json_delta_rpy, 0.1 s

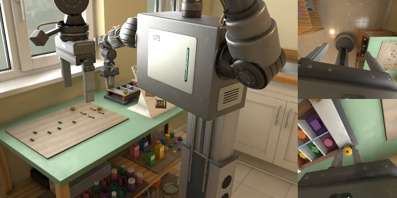R -131 -823 80, 0 1 -100, 100 0 0, 26. L 456 34 452, 0 0 -100, 0 -100 0, 110. Base. Camera 716 633 693, -58 -72 -38, -79 62 2

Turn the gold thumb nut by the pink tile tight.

{"right": {"position": {"x": 0.3, "y": 0.0, "z": 0.0}, "rotation": {"roll": 0.0, "pitch": 0.0, "yaw": -4.6}, "grip": 0.16}}
